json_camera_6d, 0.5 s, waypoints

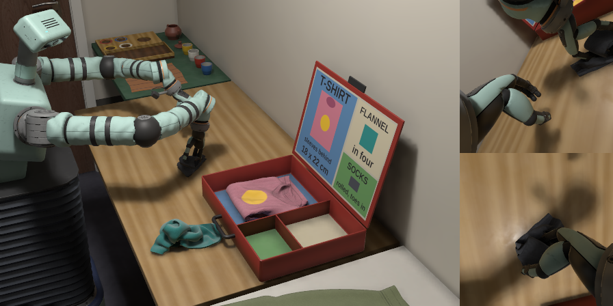R -140 28 2044, -40 88 -26, 34 41 85, 37, tips 13 14 105, 18 65 105, 3 63 105. L -148 -118 2184, 2 86 51, -99 -7 16, 35, tips 13 -16 105, 18 -63 105, 4 -63 105. Base. Camera 1882, -2 -86 -51
{"right": {"position": [-0.140, 0.028, 2.044], "rotation": [-0.849, -0.255, 0.462, 0.340, 0.406, 0.849], "gripper": 0.037, "thumb": [0.013, 0.014, 0.105], "index": [0.018, 0.065, 0.105], "middle": [0.003, 0.063, 0.105]}, "left": {"position": [-0.148, -0.118, 2.184], "rotation": [-0.169, 0.509, -0.844, -0.985, -0.069, 0.155], "gripper": 0.035, "thumb": [0.013, -0.016, 0.105], "index": [0.018, -0.063, 0.105], "middle": [0.004, -0.063, 0.105]}, "base": [0.000, 0.000, 0.000]}

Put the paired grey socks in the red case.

{"right": {"position": [-0.141, 0.024, 2.040], "rotation": [-0.849, -0.256, 0.462, 0.339, 0.406, 0.849], "gripper": 0.045, "thumb": [0.013, 0.010, 0.104], "index": [0.018, 0.069, 0.105], "middle": [0.003, 0.069, 0.105]}, "left": {"position": [-0.148, -0.118, 2.184], "rotation": [-0.169, 0.509, -0.844, -0.985, -0.069, 0.155], "gripper": 0.035, "thumb": [0.013, -0.016, 0.105], "index": [0.018, -0.063, 0.105], "middle": [0.004, -0.063, 0.105]}, "base": [0.000, 0.000, 0.000]}
